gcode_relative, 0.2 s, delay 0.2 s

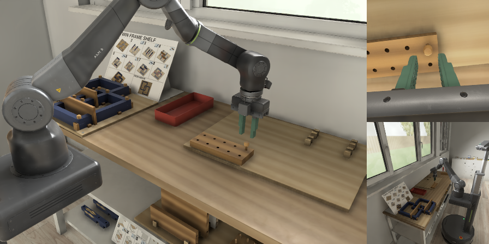R 574 -367 103, 0 0 -100, 0 -100 0, 30. Base. Camera -284 -813 609, 69 58 -44, 64 -77 0

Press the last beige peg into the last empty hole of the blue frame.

G91 G1 X-0.2 Y0.3 Z-13.6
